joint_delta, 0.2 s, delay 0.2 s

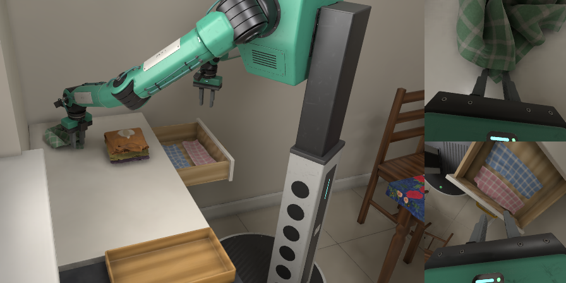R joints 48 32 -83 114 51 -89 -29, 410 -81 938, 0 0 -100, 94 33 0, 33. L joints 47 22 -51 39 50 -64 9, 721 344 803, 11 -1 -99, -1 -100 0, 30. Torso joints 837. Base. Camera -509 1197 1633, 49 -72 -49, -80 -59 7

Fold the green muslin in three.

L509480502453501520480500
